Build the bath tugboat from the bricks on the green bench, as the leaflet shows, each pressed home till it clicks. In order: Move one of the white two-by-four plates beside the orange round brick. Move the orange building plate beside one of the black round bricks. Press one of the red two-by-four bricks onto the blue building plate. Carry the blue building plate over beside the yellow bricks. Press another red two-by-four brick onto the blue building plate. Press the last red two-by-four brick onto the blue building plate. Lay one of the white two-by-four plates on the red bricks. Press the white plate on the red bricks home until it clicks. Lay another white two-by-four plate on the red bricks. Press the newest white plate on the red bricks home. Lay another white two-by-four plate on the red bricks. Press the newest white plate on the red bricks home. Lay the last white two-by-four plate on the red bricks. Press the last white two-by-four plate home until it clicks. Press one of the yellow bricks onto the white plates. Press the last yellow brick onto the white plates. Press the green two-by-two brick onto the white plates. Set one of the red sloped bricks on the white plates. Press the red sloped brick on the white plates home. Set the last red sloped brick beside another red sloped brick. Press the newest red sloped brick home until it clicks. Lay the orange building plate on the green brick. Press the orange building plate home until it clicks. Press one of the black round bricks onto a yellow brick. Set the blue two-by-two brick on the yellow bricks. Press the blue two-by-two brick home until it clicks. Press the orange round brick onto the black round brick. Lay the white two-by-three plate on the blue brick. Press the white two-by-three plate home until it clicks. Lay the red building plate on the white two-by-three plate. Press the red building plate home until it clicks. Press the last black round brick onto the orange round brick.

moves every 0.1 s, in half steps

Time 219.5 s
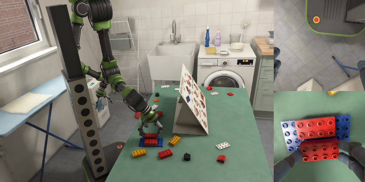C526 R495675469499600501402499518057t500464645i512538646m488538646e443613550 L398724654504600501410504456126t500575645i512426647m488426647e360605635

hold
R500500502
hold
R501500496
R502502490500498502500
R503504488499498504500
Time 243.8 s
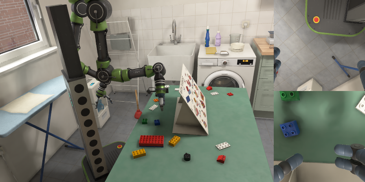C526 R518666523502600498512502599045t500468631i512530631m488530631e434612554 L398724654504600501410504456126t500575645i512426647m488426647e360605635

R530500661500494502500t500500499i500498499m500501499
R530500661t500501500i500499500m500499500
R530500661502494500500m500499500
R528500659503492497500
R528498659504486491500
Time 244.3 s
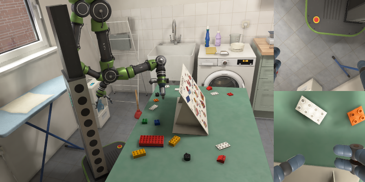C526 R524666557502600496508504600042t500470630i512529631m488529630e442613552 L398724654503600501410504456126t500575645i512426647m488426647e360605635

R528498659505484487500
R528498661508482485500
R528500661510482486500
R528500661511484488500
R528500659510486492500
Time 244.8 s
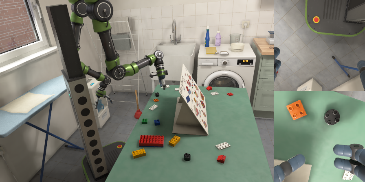C526 R530666593512599501495500600042t500470630i512529631m488529630e454612561 L398725654504600501410504456126t500575645i512426647m488426647e360605635

R530498659512490495500
R531506657508494500500
R529518655503500507500
R525536629492508515500
R518552590485516521500
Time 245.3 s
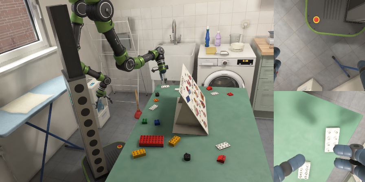C526 R536669623510599503493498600042t500470630i512529631m488529630e468606578 L398725654503600501410504456126t500575645i512426647m488426647e360605635

R509554547480520522500
R504536519486514515500
R499516504
hold
R497500495500500500500
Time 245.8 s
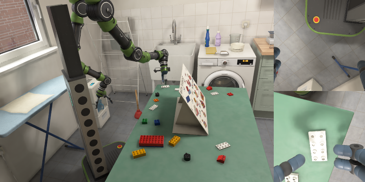C526 R537677629500600493501507600042t500470630i512529631m488529630e480596591 L399725654503600501410504456126t500575645i512426647m488426647e359605635

hold
R499500498
hold
R498514500
R499534498
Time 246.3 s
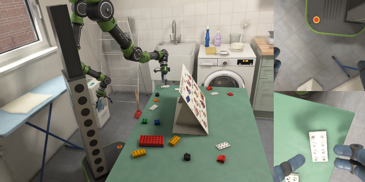C526 R537677629500600493501507600042t500470630i512529631m488529630e480596591 L399725654503600501410504456126t500575645i512426647m488426647e360605635

R499544498500502500500
R499536498
R499520498
hold
hold
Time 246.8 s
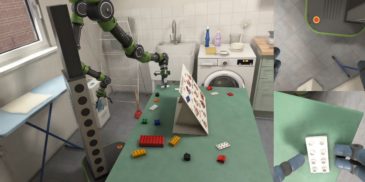C526 R537684629500600493502507600042t500470630i512529631m488529630e483593594 L399725654503600501410504456126t500575645i512426647m488426647e360605635

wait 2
R500500500
R500500498
hold
R499498498
hold
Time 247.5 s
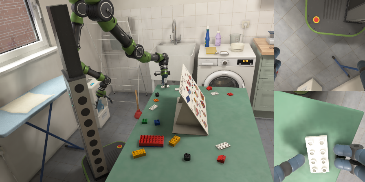C526 R537684629500600493502507600042t500470630i512529631m488529630e483593594 L399725654503600501410504456126t500575645i512426647m488426647e360605635

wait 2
Rt500506500i500494500m500494500
Rt500512500i500488500m500488500
Rt500512500i500488500m500488500
Rt500506500i500495500m500495500
Rt500502498i500499499m500499499
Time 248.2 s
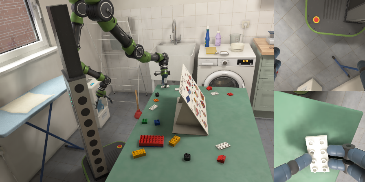C526 R537684629500600493502507600021t500481630i512519631m488519631e483593594 L398725654504600501410504456126t500575645i512426647m488426647e360605635

Rt500502498i500499499m500499499
R499498498
R499492498t500504499i500497499m500497499
R497480495502498500500i500496499
R496458489505496497500
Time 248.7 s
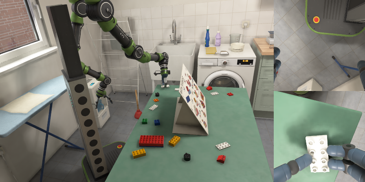C526 R537682629500600493502507600021t500481629i512519630m488519630e482594593 L399725654503600501410504456126t500575645i512426647m488426647e360605635

R492438471510492492500t500504498
R487434443514488485500
R479436415517484481500
R472452384512488482500
R468470365505494489500
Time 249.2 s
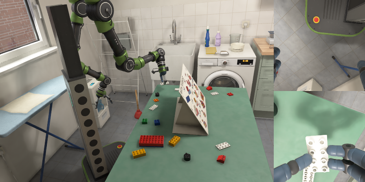C526 R534670614511599504493497600021t500481629i512519631m488519630e465607574 L398725654504600501410504456126t500575645i512426647m488426647e359605635

R468488351497502497500
R469498347491508502500
R469500347490512506500
R467500346489514510500
R467500346489516512500
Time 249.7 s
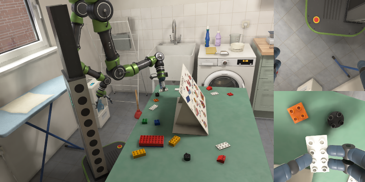C526 R528669582508600498500502600021t500481629i512519631m488519630e450612558 L399725654504600501410504456126t500575645i512426647m488426647e360605635

R467500346490518516500
R469500347490516514500
R469498347493512511500
R467500346497508505500
R467500346498506501500
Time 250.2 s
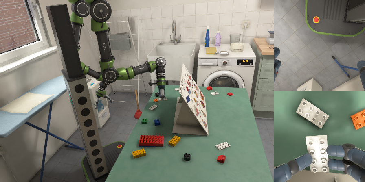C526 R521669549499600495509505599021t500481629i512519631m488519630e440613552 L399725654504600501410504456126t500575645i512426647m488426647e360605635

R467500346498506500500
R467498346
R467498346498504500500
R467500346498504500500
R469500347
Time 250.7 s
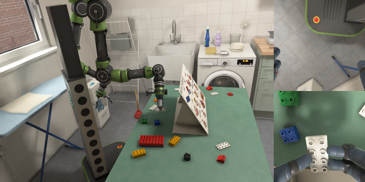C526 R514669517499600495512505599021t500481629i512519631m488519630e433612554 L398724654504600501410504456126t500575645i512426647m488426647e360605635

R469500347496504499500
R469500345496504499500
R469498345496504499500
R467500344498504500500
R469498345498504500500
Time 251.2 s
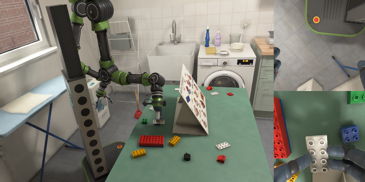C526 R508669485499600495515505599021t500481629i512519631m488519630e439613555 L398724654504600501410504456126t500575645i512426647m488426647e360605635

R469500347498504500500
R470500349498504501500
R474516377
R481534413498502500500
R490538455
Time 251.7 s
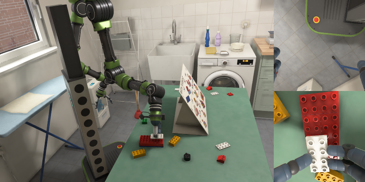C526 R502673459499600495517505598021t500481629i512519631m488519630e450612545 L398724653504600501410504456126t500575645i512426647m488426647e360605635

hold
R499508496
hold
hold
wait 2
R501500502
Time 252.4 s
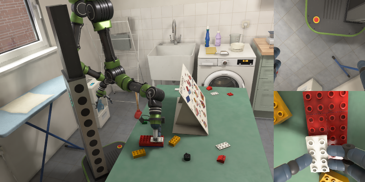C526 R502675457499600494518506598021t500481629i512519631m488519630e450612543 L398724654504600501410504456126t500575645i512426647m488426647e360605635

hold
hold
hold
R500502502498502501500
R500504502497502503500
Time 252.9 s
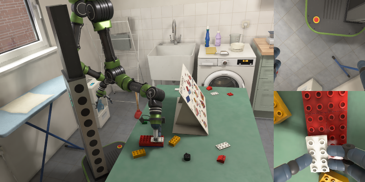C526 R502675457499600494518506598021t500481629i512519631m488519630e450612543 L398724654504600501410504456126t500575645i512426647m488426647e360605635

R500506502
R498504501
R498504501
R498506501
R500506502
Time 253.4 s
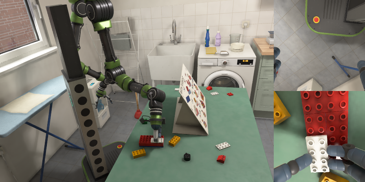C526 R502677457497600493518507598021t500481629i512519631m488519630e451612543 L398724654504600501410504456126t500575645i512426647m488426647e360605635

R500506502
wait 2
R500502502t500503499i500497500m500498500
R500500502t500501500i500499500m500499500
R500496502t500499500i500501500m500501500
R498492501502500500500t500498500i500503500m500503500
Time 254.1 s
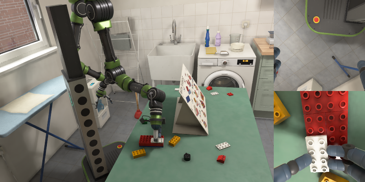C526 R502676458497600493518507598021t500480629i512519631m488519630e451612543 L398724654504600501410504456126t500575645i512426647m488426647e360605635

R498484501507500497500t500496500i500504500m500504500
R498480501514500495500m500503500
R498482501
hold
Rt500499500
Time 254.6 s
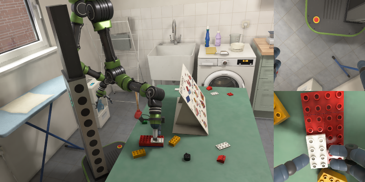C526 R502674458500600499518501598029t500477629i512523631m488522630e451612542 L398724654504600501410504456126t500575645i512426647m488426647e360605635

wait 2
Rt500509500i500492500m500492500
Rt500504499i500499499m500499500
Rt500507496i500494497m500495498
Rt500505500i500495500m500495500
Rt500503501i500496501m500496501
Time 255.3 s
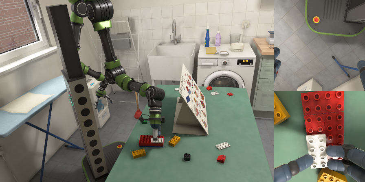C526 R502674458499600499518501598016t500483627i512517629m488517629e451612542 L398724654504600501410504456126t500575645i512426647m488426647e360605635

Rt500502502i500497501m500497501
Rt500503501i500496501m500496501
Rt500505497i500496498m500496498
Rt500502500i500497500m500497500
Rt500504498i500497499m500497499
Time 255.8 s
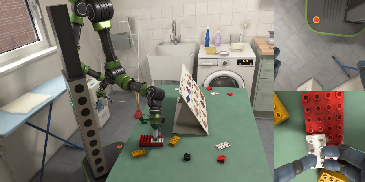C526 R502674458499600499518501598006t500488628i512512630m488512630e451612542 L398724654504600501410504456126t500575645i512426647m488426647e360605635

R500502502t500508496i500494497m500494497
R498510501t500501500i500499500m500499500
R498520501t500497502i500501501m500501501
R498528500
R500530500t500497502
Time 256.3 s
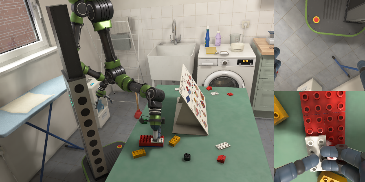C526 R502676458500600499518501598001t500491627i512510629m488510629e451612542 L398724654504600501410504456126t500575645i512426647m488426647e360605635

R500538502t500496503
R500542502t500495504i500502502m500501502
R498538500t500494505m500502504
R498530500t500495504i500504504m500504504
R498518500504500501500t500498503i500502503m500502503
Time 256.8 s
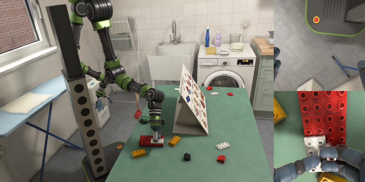C526 R502677458500600498518502598000t500492626i512509627m488509627e452612542 L398725654504600501411504456126t500575645i512426647m488426647e360605635

R498506500t500500501i500500502m500501502
R498492500
R498476500m500500502
R498456500
R500450502t500496503i500502502m500502502
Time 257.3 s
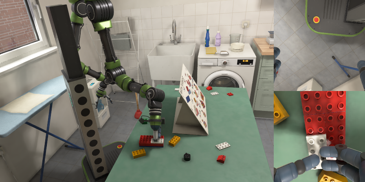C526 R502674457500600500518500598000t500492627i512509629m488509629e451612542 L399724653503600501410504456126t500575645i512426647m488426647e360605635

R499464504
hold
hold
hold
hold
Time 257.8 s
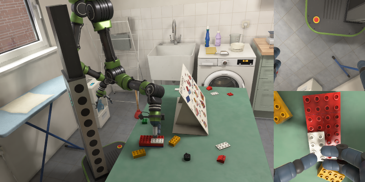C526 R502670458500600500518500598005t500488630i512511631m488511630e451612542 L398724654504600501410504456126t500575645i512426647m488426647e360605635

R498478501t500492500i500509500m500508500
R498454501t500483500i500517500m500516500
R498430501t500476505i500524505m500524505
R498426501t500474515i500523514m500523514
R500444502t500474515i500523514m500523514
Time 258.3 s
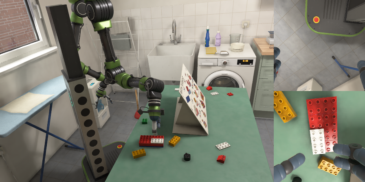C526 R502661458500600499518501598051t500465636i512533637m488533637e451612542 L398724654504600501410504456126t500575645i512426647m488426647e360605635

Ri500515509m500515509
Rt500490503i500513504m500513504
R500498500
Rt500498500
hold
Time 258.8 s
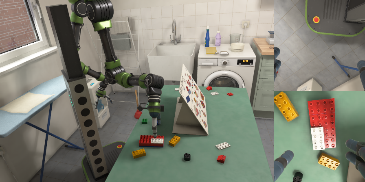C526 R502657458500600500518500598089t500446646i512553647m488553647e451612542 L399724654504600501410504456126t500575645i512426647m488426647e360605635

B497497500
B490488500
B480475500
B471464500
B465457500
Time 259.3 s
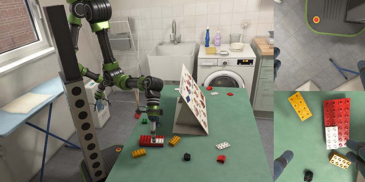C526 R499656446500600499518501598090t500446646i512553647m488553647e449612531 L395725641503600501410503456126t500575645i512426647m488426647e357605624

B464456499
B467461499
B475470500
B486483500
hold
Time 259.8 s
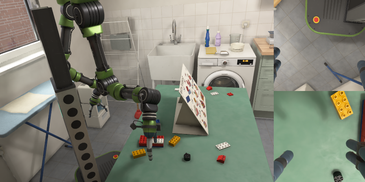C526 R494658423500600500518500598090t500446646i512553647m488553647e443612509 L391724619504600502410504456126t500575645i512426647m488426647e352605601

hold
hold
hold
hold
hold
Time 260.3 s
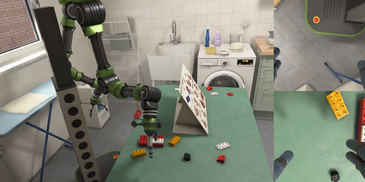C526 R494657425500600500518500598090t500446646i512553647m488553647e444612509 L391724621503600501410504456126t500575645i512426647m488426647e352605602

hold
hold
hold
hold
hold
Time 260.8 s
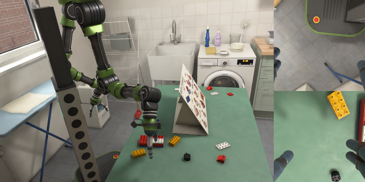C526 R494657425500600500518500598090t500446646i512553647m488553647e444612509 L391725621503600501410504456126t500575645i512426647m488426647e352605602

hold
R537500507503516488500
R580500517504534476500
R622498525506550465500
R639500529512556460500
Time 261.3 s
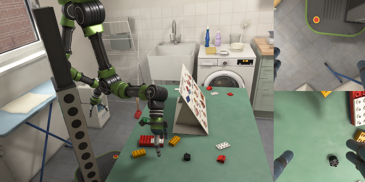C526 R508657428513599501537494593090t500446646i512553647m488553647e447611507 L391724621504600501410504456126t500575645i512426647m488426647e352605602

R647498531516558457500
R649500531521560456500
R649498531523560454500
R649498529527558455500
R649498529531556456500
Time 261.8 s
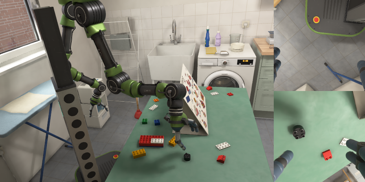C526 R541657434545589503565465567090t500446646i512553647m488553647e459607499 L391724621504600501410504456126t500575645i512426647m488426647e352605602

R649500531535552457500
R649500531539550456500
R649500531541548456500
R649498529546546455500
R645502530547542458500
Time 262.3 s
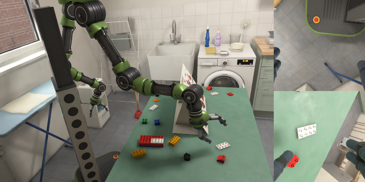C526 R574658441572570505566430526090t500446646i512553647m488553647e473600492 L391724621503600501410504456126t500575645i512426647m488426647e352605602

R618518524541534465500
R586534518531524474500
R545532509518514486500
R518518504
hold
